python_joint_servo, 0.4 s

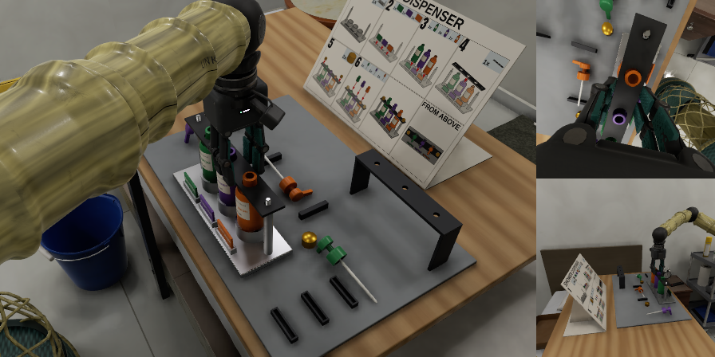R joints 125 37 60 105 -65 -77 -46, 719 -132 150, 0 0 -100, -97 -23 0, 40. Torso joints 515. Camera 592 -685 653, 22 69 -69, 95 -30 0
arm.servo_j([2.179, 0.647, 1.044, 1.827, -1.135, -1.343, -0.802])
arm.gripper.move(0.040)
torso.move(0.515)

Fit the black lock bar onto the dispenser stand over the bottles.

arm.servo_j([2.176, 0.648, 1.041, 1.829, -1.137, -1.338, -0.802])
arm.gripper.move(0.030)
